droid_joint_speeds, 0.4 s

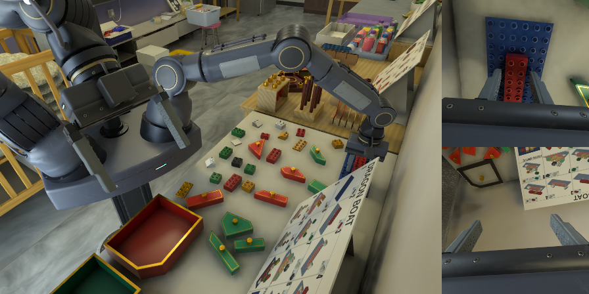R joints -13 13 27 100 -48 51 45, 494 -51 437, 63 12 -77, -19 98 0, 110. L joints 35 61 -24 51 8 56 68, 479 610 32, 0 0 -100, -90 -44 0, 44. Torso joints 543. Base. Camera 797 -127 692, -65 42 -63, 57 82 -3

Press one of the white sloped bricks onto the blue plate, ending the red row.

[0.00, 0.00, 0.00, 0.00, 0.00, 0.00, 0.00, 0.00, -0.03, -0.45, 0.05, 0.50, -0.14, -0.07, -0.51, 0.64, 0.000, 0.000, 0.000, 0.000]
